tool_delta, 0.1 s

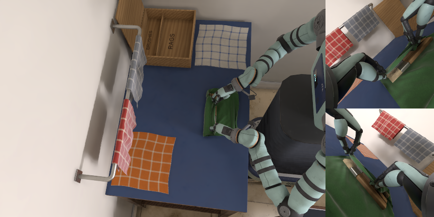R 135 1320 569, -38 90 -22, -89 -42 -17, 0, tips 7 34 105, 15 41 105, 2 45 108. L 117 1320 437, -35 90 27, 86 42 -29, 0, tips 13 -33 105, 19 -44 106, 4 -44 105. Base. Camera 1364, -8 92 38, 100 9 0

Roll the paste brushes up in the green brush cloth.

R502493501t507521494i502488495m501490495 L501506501t500490496i499508497m500503499 B500500500
